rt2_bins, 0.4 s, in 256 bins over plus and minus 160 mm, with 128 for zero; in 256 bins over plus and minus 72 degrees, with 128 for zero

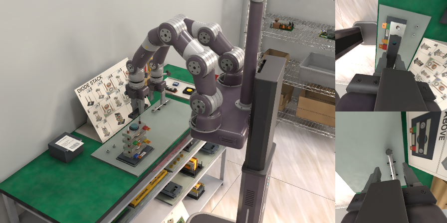R 475 -256 77, 0 0 -100, 98 -19 0, 63. L 400 113 258, -1 0 -100, 98 -17 -1, 26. Base. Camera -354 1568 1324, 32 -77 -55, -92 -39 0

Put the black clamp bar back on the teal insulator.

0 128 128 128 128 128 128 85 137 144 109 128 128 128 254 128 128 128
